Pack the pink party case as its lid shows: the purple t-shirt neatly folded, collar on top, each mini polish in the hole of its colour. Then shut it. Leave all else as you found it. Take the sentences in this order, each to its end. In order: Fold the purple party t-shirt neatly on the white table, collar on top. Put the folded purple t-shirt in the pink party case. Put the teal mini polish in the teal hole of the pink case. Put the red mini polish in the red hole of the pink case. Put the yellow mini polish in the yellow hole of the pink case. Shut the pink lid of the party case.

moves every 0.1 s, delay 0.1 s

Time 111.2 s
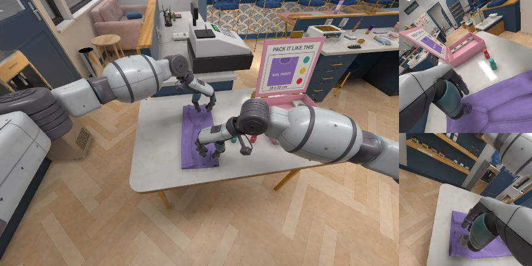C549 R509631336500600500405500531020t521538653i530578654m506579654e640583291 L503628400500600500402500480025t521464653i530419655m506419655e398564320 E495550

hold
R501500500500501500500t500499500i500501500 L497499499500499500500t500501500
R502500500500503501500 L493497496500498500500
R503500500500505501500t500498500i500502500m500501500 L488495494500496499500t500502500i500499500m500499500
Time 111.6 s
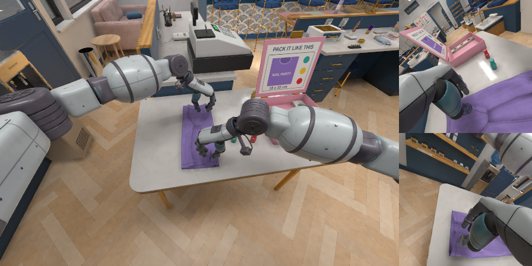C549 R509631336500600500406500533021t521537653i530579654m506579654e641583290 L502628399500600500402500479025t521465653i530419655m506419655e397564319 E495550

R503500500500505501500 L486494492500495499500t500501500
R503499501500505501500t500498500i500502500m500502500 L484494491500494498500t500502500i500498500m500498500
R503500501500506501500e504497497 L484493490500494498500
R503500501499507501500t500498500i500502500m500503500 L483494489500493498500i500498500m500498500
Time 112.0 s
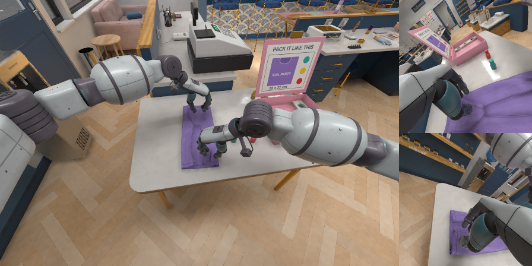C549 R510631336498600500408498540024t521535653i530581654m506580654e642583288 L496625396502600500404502471029t521467653i530417655m506418655e388563315 E495550

R504500501500507501500m500502500 L482494488499493499500i500499500
R504500501500507501500t500498500i500502500m500503500 L482494487499493499500t500502500i500498500m500498500e477493486
R504500501500508501500i500502500 L482494486499493498500i500499500e476493485
R504500501499508501500t500497500i500503500m500503500 L483495485500492498500t500503500i500498500m500498500
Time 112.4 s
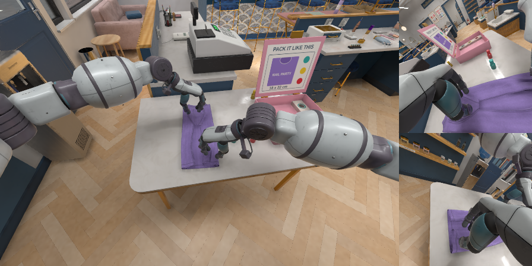C549 R512631337496600500414497551029t521533653i530583654m506584654e644583286 L488622390504600500408504460032t521468653i530416655m506415655e378560309 E495550

R504500501500509501500 L483498484500492498500
R504499501500509501500t500497500i500503500m500503500 L485497483499492498500t501502500i500498500m500498500
R504500500500509501500 L486497482499491498500
R504501501500509502500t500497500i500503500m500503500 L488498482499491498500t500502500i500498500m500498500
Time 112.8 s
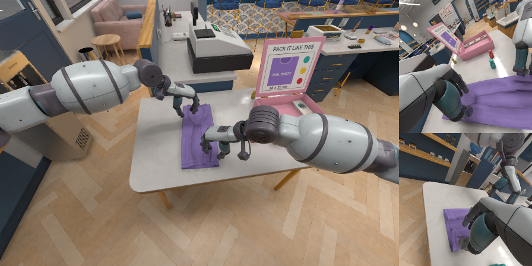C549 R514631337495600500421496561035t521530653i530586654m506587655e645584283 L482621382507600500414506449036t521470653i530414655m506413655e369559301 E495550

R504500501500509502500 L490498482500491498500
R503500501500509501500t501497500i500502500 L493499482500490498500t500502500i500498500m500498500
R503500501500509501500 L495500481500489498500
R502501500500510501500i500501500m500501500 L497502481499488498500t500502500i500498500e487499486
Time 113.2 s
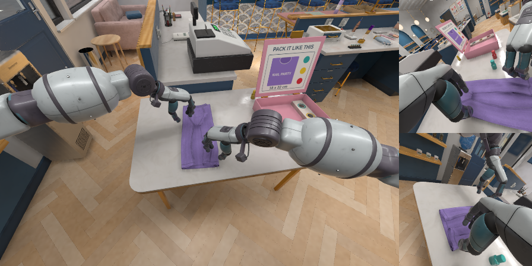C549 R515631337492600500430495571040t522528653i530588654m505588655e646585281 L479621375509600502423508437040t521472653i530412655m506411655e362559295 E495550

R503502500500510502500t500499500 L497503480499487499500i500499500
R502501500501510502500t500498500i500501500m500502500 L498504479500486499500i500499500m500499500
R503502500501510502500i500501500 L498506477500486499500
R502502500501509501500i500502500 L500506477500487498500t500501500i500499500m500498500
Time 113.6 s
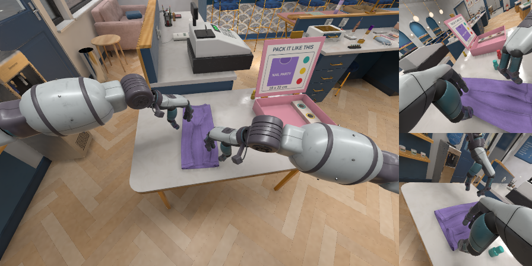C549 R516631338490599502440492579043t521526653i530589655m505590655e646588278 L479622368511599503435509424042t521473653i530411655m506411655e357562289 E495550

R502503500501509501500 L500507477500487498500
R502503500501509501500t500499500m500501500 L500509476500487498500t500502500i500499500
R502503500501509502500 L501509476500487499500i500499500e496514489
R502503500501509502500t500498500i500501500m500501500 L502510476501488499500i500499500m500499499e497514491
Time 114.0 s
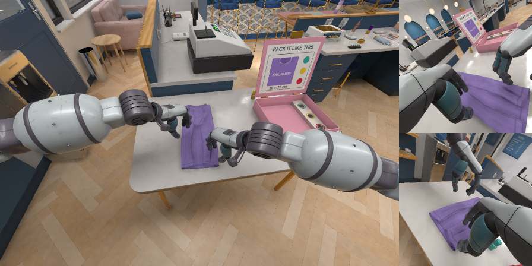C549 R516633338488599504450490586045t521526653i530591655m505591655e646591276 L479625358512599505451511414045t521475653i530410655m506409655e355568283 E495550

R501503500501509501500t500499500 L502510476501488499500i500499500e499515492
R501504499501508501500t500499500m500501500 L502511476500488499500t500501500i500499500m500499500
R501503500501508501500e497505498 L503509477500489499500
R501504500500507501500t500499500i500501500m500501500 L503511478500490499500t500501500i500499500m500499500
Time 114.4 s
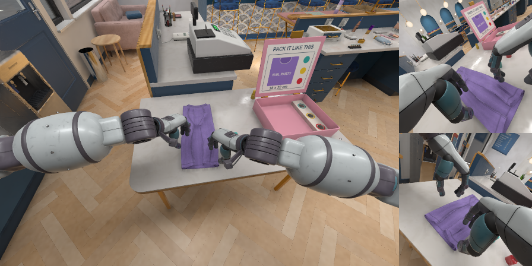C549 R517634338487599507461488591047t521525653i530592655m505592655e645594274 L480629349513599508466512407047t521476653i530408655m506408655e355574280 E495550

R500504500500507501500 L503511479500490499500
R500504499501507501500t500499500 L503511480500491499500t501501500i500499500m500499500
R501503499501506501500 L504511480500492499500
R500502500501505501500t500499500i500501500m500501500 L503510482500492500500
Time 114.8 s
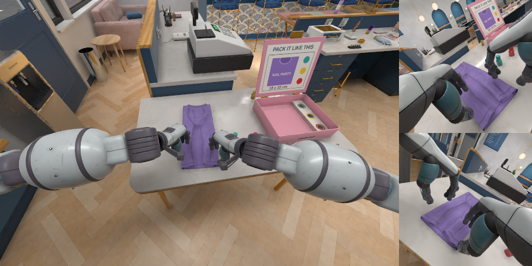C549 R517635338486599509470487595048t521524653i530592655m505592655e643597273 L481633341514598510479513403048t521476653i530407655m506407654e356582277 E495550

R500503500500505500500 L503509484500493500500t500501500e506512499
R500502500500504500500 L503507489500495500500e504508500
L502504494
hold
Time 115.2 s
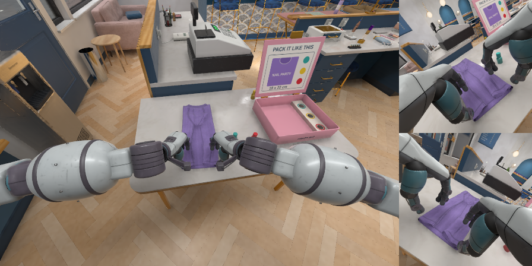C549 R517636338486598510475487596049t521523653i530593655m505593655e642599273 L482636336514598511486513402049t521477653i530407655m506407655e358586277 E495550

hold
hold
R499503500 L501502500
R499505500t500499500 L502505499t500501500i500499500m500499500
R499507500 L502508498
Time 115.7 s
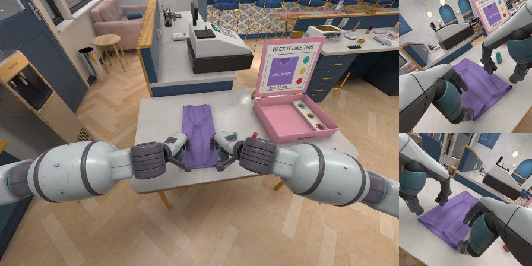C549 R517637338486598510475487596049t521523653i530593655m505593655e642600273 L482637336513598511486513402049t521477653i530407655m506407655e358586277 E495550

R499508500i500501500m500501500 L502509498
R498509500 L503509498m500499500
R498510500t500499500 L503510499t500501500i500499500
R499510500 L502510499
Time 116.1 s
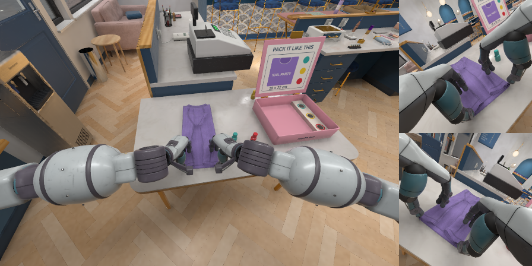C549 R516640338486599510475487596051t521523653i530594655m505594655e641601272 L483641335513598511486513402051t521478653i530406655m506406655e359589276 E495550

R499510500 L501511499
R499509500 L501510499
R500510500 L500510500e501502500
R500510500 L500510500
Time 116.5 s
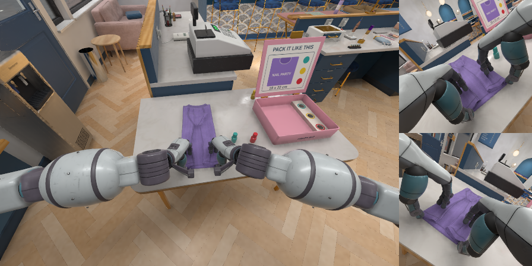C549 R516644338486599510475487596052t521522653i530594655m505594655e641603271 L484645335513598511486513402052t521478653i530406655m505406655e360591276 E495550

R500509500 L500509500
R500507500 L501508500
R500506500 L500506500
R500505500 L500505500
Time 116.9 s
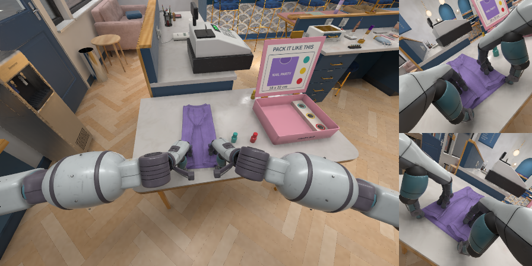C549 R516647338486598510475487596052t521522653i530594655m505594655e641604270 L484648335513598511486513402052t521478653i530406655m505406655e360592275 E495550

R500504500 L500504500
R500503500 L500504500
hold
Rt501499501
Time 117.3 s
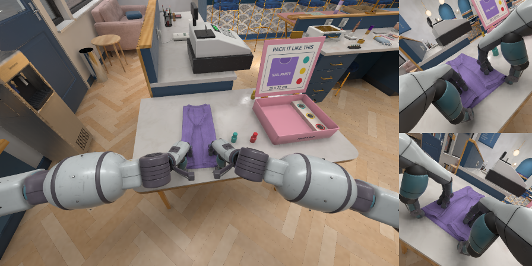C549 R516648338486599510475487596051t521523653i530594655m505594655e640604270 L484648335513599511486513402051t521478653i530406655m505406655e360592275 E495550

Rt501498501
Lt500502501
R500503501t501501500i500499500m500499500 L500503502t500499501i500502500m500501500
R500503503501500500500t501505499i500496499m501497499e501499501 L500504503t501495500i500504500m500502500
R499503504t501509499i499494499m501496499e500499501 L500504504502499500500t501491499i500506499m500503499
R499503505502501501500t501511499i499494499m500496499e499501499 L500504505503499500500t501488498i500507499m500504499
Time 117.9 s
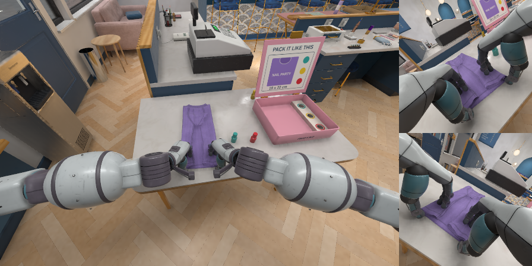C549 R516648339486599510475487596048t521524653i530592654m506593654e640604271 L484648335513599511486512402050t521478653i530408655m506407655e360592276 E495550

R499503505502501501500t501509499i500495500m500497500 L501504506t501491499i500504499
R499502504502500500500t500507499i500495500m500496500 L501504505502500500500t500492499i500505500m500504500
R499502504502500500500t500506499i500496500 L500503504503500500500m500504500
R499502504502500500500t500505500i500496500m500496500 L500503504t500494500i500504500
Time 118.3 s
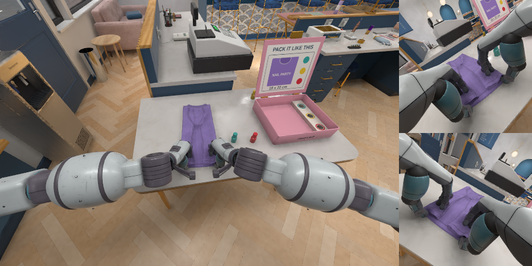C549 R515649340486598512476485596032t522534652i530585654m506588654e640605271 L484649337513598513487515402034t522468652i530415654m506411654e361593276 E495550

R500502503502500500500t500504500i500496500m500496500 L500503504502500500500t500495499i500504499m500504499
R499502503502500500500t500504500 L500503504502500500500t500495499i500504499
R500502503502501500500t500505499i500496499m500496499 L500503504502500500500t500495499m500504500
R499502503i500496499m500496499 L500502503502499500500
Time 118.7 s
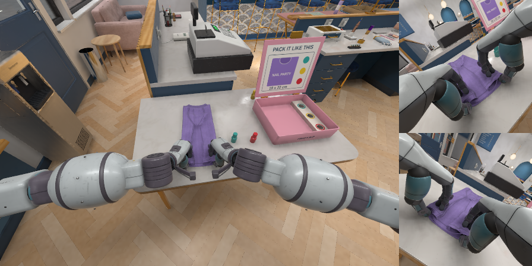C549 R515649341486598514476482595024t522538652i530581654m506584654e639605270 L484649338513598516487517402024t522462651i530419653m506415653e361594275 E495550

R500502503502500500500t500504499 L500502503502499500500i500502500
Rm500498500 L500502502502500500500t500498500i500502500m500502500
R500501501502500500500i500498500 L500502502502500500500t500498500i500502500
R499501501t500502500m500498500 Lt500497500i500502500m500502500
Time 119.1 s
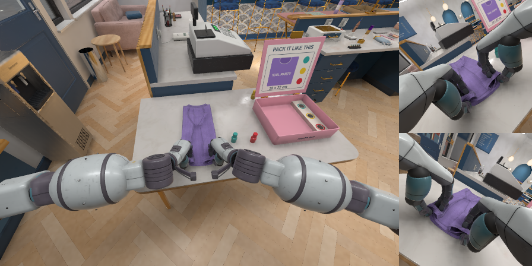C549 R515649342486598516476480595016t523542651i530578653m506580653e639606270 L484649339513598518487520403019t522460651i530421653m506418653e361594275 E495550

R499501501502500501500 L500502502502500500500t500497500i500502500m500502500
R500501502t500502500i500498500 Li500502500
R500501501502501500500m500498500 L499502501502499501500t500498500i500502500m500502500
Rt499502500i500498500 Lt500498500i500502500m500502500
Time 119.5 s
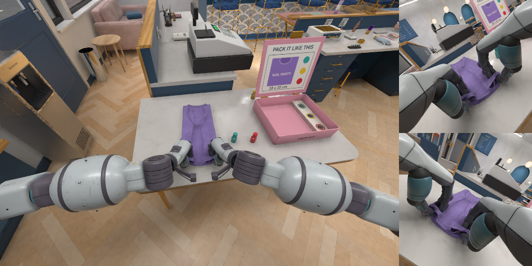C549 R515649342485597519476478595012t523544651i530576653m506579653e639606269 L485649339513597520487521403014t523457651i530424653m506420653e362595274 E495550

R499501500501500500500 Li500502500m500502500
Rt500502500i500498500m500499500 L500502501501500500500t499498500i500502500m500502500
Rm500498500 Lt499498500i500502500m500502500
Rt500502500i500498500 Lt500497500i500503500m500502500
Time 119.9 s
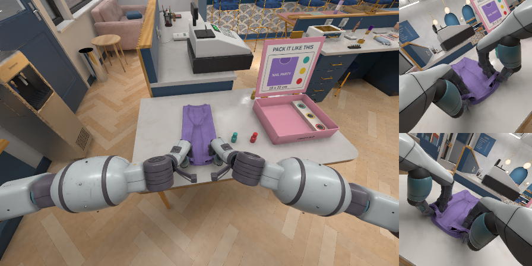C549 R515649342485597520477477595009t522546651i530574653m506577653e639607268 L485649339513597521487523403010t522455651i530425653m506422653e362596274 E495550

R500501501i500498500m500498500 Lm500502500
Rt500502500m500498500 Lt500497500m500502500
Rt500502500i500498500 Lt500497499i500503499m500503499
Rt500503500i500497500m500498500 Lt500497499
Ri500497499 Li500503499
Rt500504499i500497499m500497500 Lm500502500
Ri500497499
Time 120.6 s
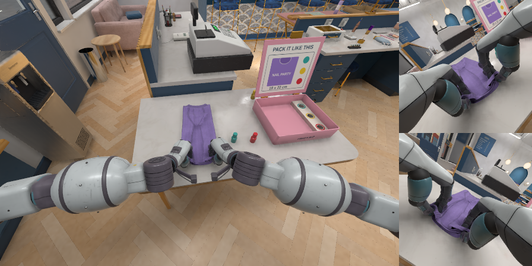C549 R515649343485597520477477595004t522547651i530572653m506573654e639607269 L485649339513597522487523404004t523452651i530428653m506426653e362596274 E495550

hold
Rt500504499i500497499m500497499 Lt499497500
hold
Li500503500
Ri500497499 Lt500497499m500502500
Lt500496499m500503500
Li499504499
R500501500 L499501501
R500499500 L499500501t500495499m500503499
R500497501 L499498501i500504499e499495503
R500496501t500505499 L498496501499500500500
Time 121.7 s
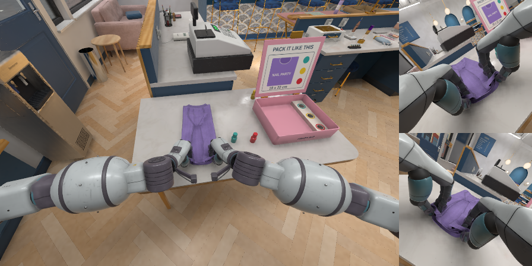C549 R515649342485597520477477595004t522547651i530571653m506573654e639607268 L484649339512597522487523404002t523452652i529429654m505428654e362595274 E495550

R500495501499500500500t500504499 L498494501m501503499
R501494501t500501500i500499500m500499500 L499494501499500500500t500497499m501502500
R501492501499500500500t499499500i500500501 L499493501499500500500t499500500i500501500m500501500
R501492501499500500500 L499492502
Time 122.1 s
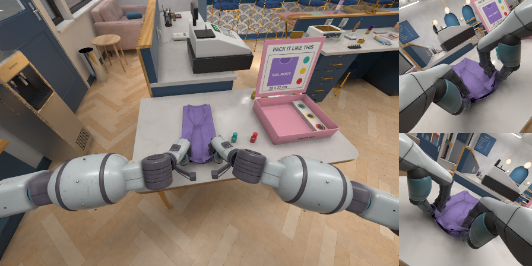C549 R515646343485597519477478595005t522547652i530572654m506573654e639606270 L484647340513597520487522403002t523452652i530430654m506429654e361593275 E495550

R501492501499500500500i500499500 L499492503499500500500
R500492502499500500500t500501500 L499491503499500500500i500502500
R500492502498500500500 L499491503498500500500
R500491502 L499491504
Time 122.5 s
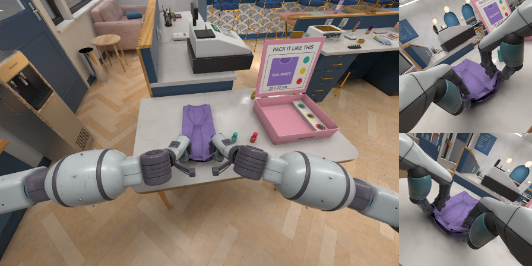C549 R515642343485597517477480595005t522546652i530571654m506572654e639604271 L483643341513598518487520403003t522453652i530430654m506429654e361591276 E495550

R501491503498500500500 L500491505498500500500t500498500
R501491504497500500500e501493509 L500490505497500499500
R501490505497500500500e500492511 L499489506497500499500
R500490506497500500500 L498490507497500499500t500497499i500502499m500502500
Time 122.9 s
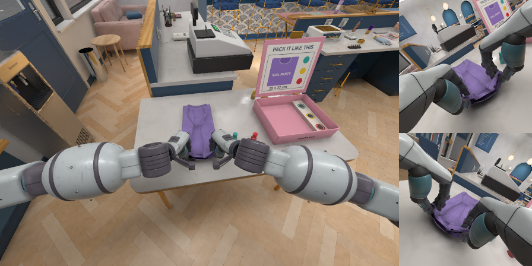C549 R515639345485598514477483596005t522546652i530571654m506572654e639602274 L483639343513598515488517402003t522453653i530430654m506429654e360588278 E495550

R500490507497500500500 L498490508497500500500e499489507
R500490508497500500500 L499490508497500500500e500489508
R500490509497500500500 L499490509e500490507
R500491509 L499491509498499499500
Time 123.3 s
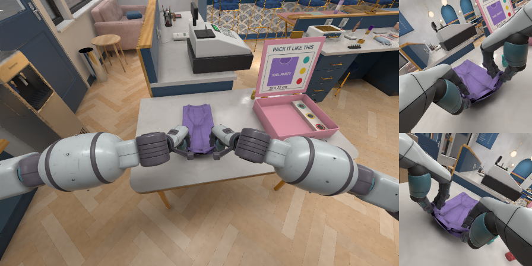C549 R515635347485598510477487596005t522546652i530571654m506572654e639600278 L483635346514598512488513402002t522453653i530430654m505430654e360585281 E495550

R500490510498501500500 L498490510497499499500
R500492510497501501500i500499500 L499491510
R499491510 L499490510498500500500
R499492510498500500500m500499500 L499491509498500500500
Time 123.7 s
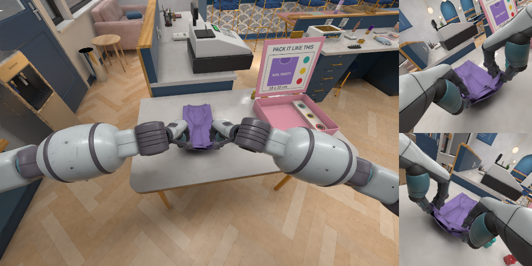C549 R515631351484599507478490597004t522547652i530571654m506572654e638598281 L482631350515599509488510401002t522453653i530430654m505430654e361582283 E495550

R500492509498500500500 L498492509498500499500
R500493509498500500500 L498493509498500499500
R500494508498500500500t500501500 L499493509
R500494508 L500494508498500500500
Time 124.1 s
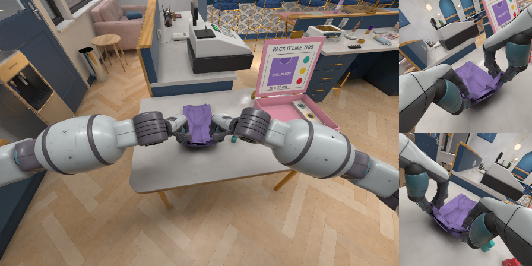C549 R515628355484599504478493597004t522547652i530571654m506571654e636597285 L482628353515599506488508401002t522453653i530430654m505430654e361580285 E495550

R500495507499500500500 L500496506
Ri500499500m500499500
Rt500501500 L500499501
R500500500
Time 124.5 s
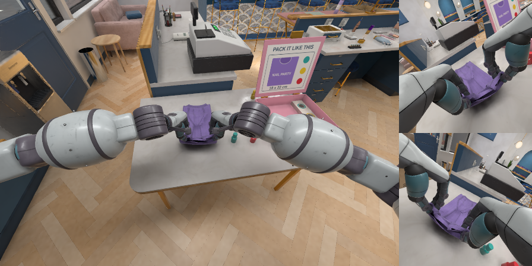C549 R515627357484599503478494597003t522547652i530571654m506571654e635597286 L482627355515599504489506401002t522453653i530430654m505430654e361579286 E495550

Rt500502500
Ri500498500m500499500
hold
Rt500502499i500498499
R500498502499500500500t500503499i500498499m500498499 L499498502499500500500
R500495505498500500500 L499495506
R500493509498500500500 L499492509498500500500
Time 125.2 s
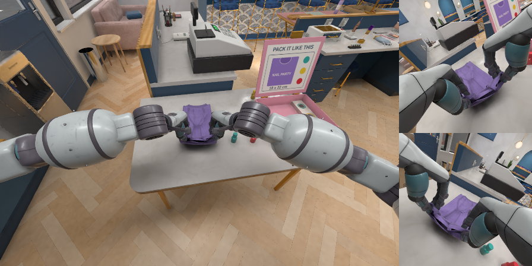C549 R515627357484599502478494597002t522547652i530570654m506570654e635596287 L482627355515599504489506401002t522453653i530430654m505430654e361578287 E495550

R499492510498500500500 L500492510497500500500e502491507
R499492511497500500500 L500492510497500500500e502490508
R499492511497500500500 L500492511498500500500
R500493511497499500500 L499492511497501500500
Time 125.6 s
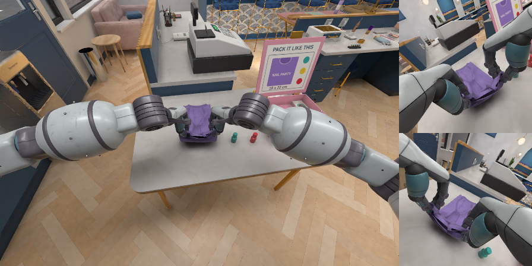C549 R515623361484599498477498597002t522547652i530570654m506570654e633595291 L482623359515599500488502401002t522453653i530430654m505430654e363575290 E495550

R500492512497499500500 L499492513497501499500
R500492514497499500500 L499492514497500499500
R499492515497500500500e494493513 L499492514497500500500
R499493515497500500500 L499492515497500500500
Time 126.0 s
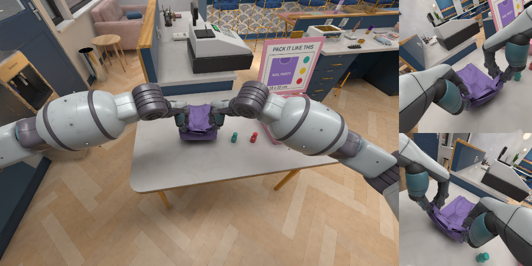C549 R515620367484599493476503597002t522547652i530570654m506570654e631593295 L481620365516599496488497401002t522453653i530430654m505430654e364572292 E495550

R499494515497500499500 L499494516497501500500
R499494516496499499500 L499494517496501500500e506491509
R499494518496499500500 L498494517496501500500e506490509
R499495519496499500500 L499494518496500500500
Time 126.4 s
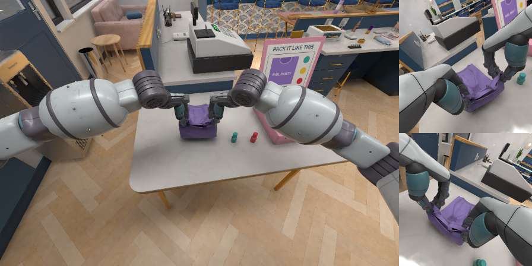C549 R514618372485598489476507597002t522547652i530570654m506570654e627591300 L481618370516598491487493401002t522453653i530430654m505430654e366569296 E495550

R499496519496500500500 L499496519496500500500
R499495520496500500500 L499494520496501499500
R499496520496499500500m500499500 L498495520496501499500
R499496521496499499500 L499496521496501500500
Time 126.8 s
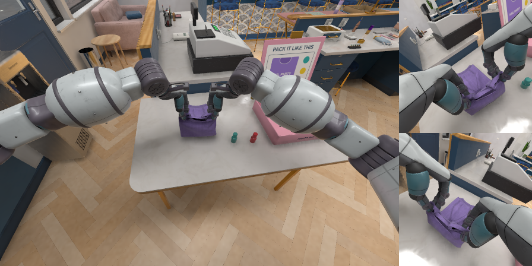C549 R514616380485597483475513596002t522547652i530570654m506570654e623590305 L480616378517597485485487402002t522453653i530430654m505430654e370568300 E495550

R499497521496499499500 L499497521495500500500
R499498521496500500500 L499498521495500500500
R499499521495500500500 L499499521496501500500e511494511
R498500521495499500500 L499500521496501500500e512494511
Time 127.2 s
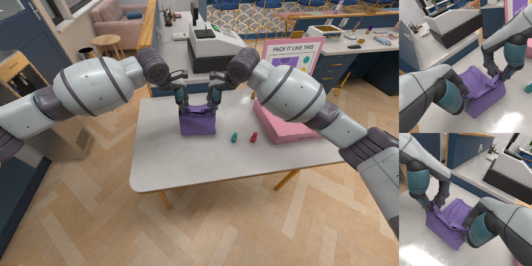C549 R513615388486596476474520595002t522548652i530570654m506570654e617588310 L480615386517596477485480403002t522453653i530430654m505430654e375566305 E495550

R499501521496499500500 L498501522496500500500t500496499e513496511
R499505521497499500500 L499503521496500500500t500497499e514499511
R500506521496500499500 L499505521497501500500e514500511
R499506521496500499500 L499506521497501500500e515500510
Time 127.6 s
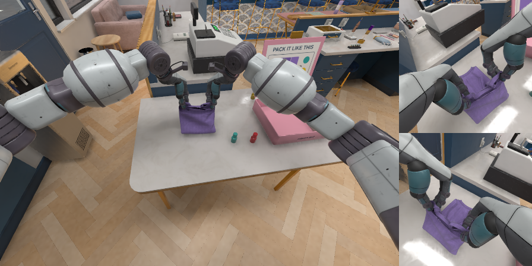C549 R513616397487594469473527593002t522548652i530570654m506570654e611587315 L480616395516594471483474405002t522453653i530430654m505430654e381565309 E495550

R499507521496499500500 L498507521496500500500e516500510
R498507520497499500500 L499508521496500499500e517500511
R499509520497500500500 L499509520496500500500
R499509519496500499500 L499508519497501500500
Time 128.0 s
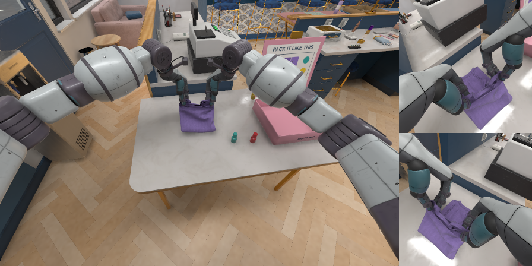C549 R512619404487592464472531591002t522548652i530570654m506570654e604586320 L479619403517592466483468407002t522453653i530430654m505430654e387565314 E495550

R499509519496499499500 L499507519497501500500t500496499i500503499
R499508517497499500500i500498499 L499509518497501500500t500497499i500502499
R499509517497500500500 L499509517497500500500
R499509516497500500500i500498500 L499509516497500500500i500502500
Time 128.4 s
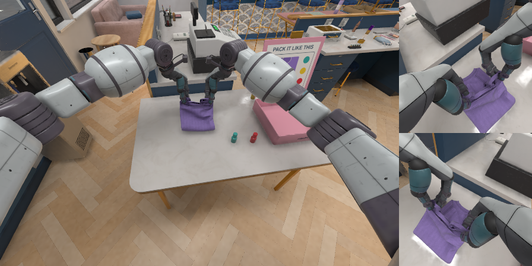C549 R512622412488590459471537589001t522548652i530570654m506570654e597584324 L479622410517590460481463409002t522453653i530431654m505430654e395566317 E495550

R499509515497499500500i500498500 L499509515497500500500
R499510514498499500500 L499510514497500500500
R500511514498500499500 L499510514497501500500
R500511513498500499500 L499510513
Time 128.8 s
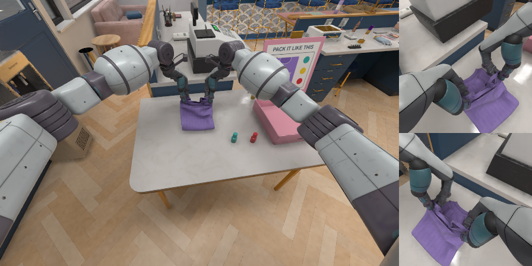C549 R512626418488588455471541587001t522548652i530569654m506570654e590583327 L478626416517588456481459411002t522453653i530431654m505430654e403567321 E495550

R499511512497500499500 L500511513498500500500t500496499
R499511512497500500500 L499511512498500500500t500497499
R499511511498499500500 L500511511498500500500t500496499
R500511511498499500500 L499510510498500501500t500497499
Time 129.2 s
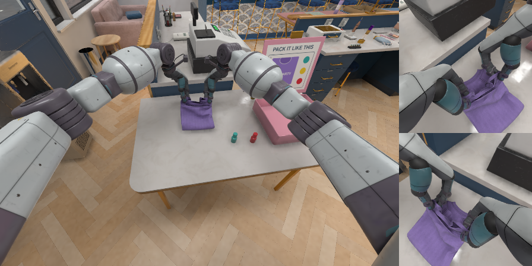C549 R511630423489586451471545585001t522548652i530569654m506570654e583582330 L478631421517586453480456412002t522453653i530431654m505430654e410567323 E495550

R499511509 L500510509498501501500t500496499
R500510508499500499500 L499509509498501500500t500497499
R500509507498500499500 L499510509498500500500
R500508507 L500509508
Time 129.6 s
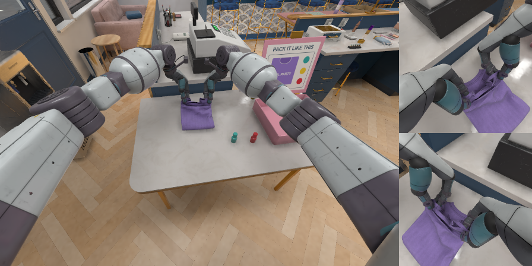C549 R511635426489585448470547583001t522548652i530569654m506570654e577581332 L478635424517585449479453414002t522453653i530431654m505430654e418567326 E495550

R499508507499500500500 L500507507499500501500
L500505504
hold
R500500500
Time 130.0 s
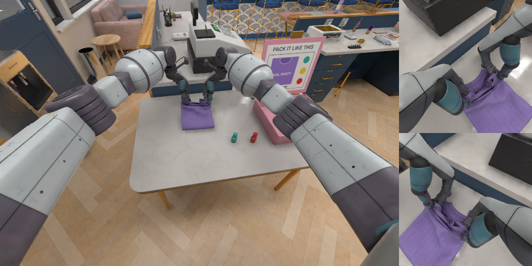C549 R511637428489584447470548582001t522548652i530569654m506570654e574580333 L478638426516584448480451415002t522453653i530431654m505430654e423567327 E495550

hold
hold
hold
R500502501499500500500 L500502501499500500500
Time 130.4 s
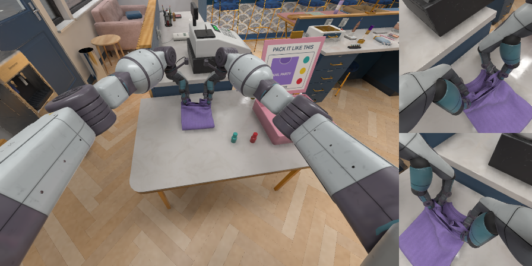C549 R511637428490584447470548582001t522548652i530569654m506570654e574580333 L478637426516584448480451415002t522453653i530431654m505430654e423567327 E495550

R500503502498500500500 L500503501
R500505502498499500500 L500504502498501499500
R500506502498499500500 L499505502
R500506502498500500500 L499506503498500500500
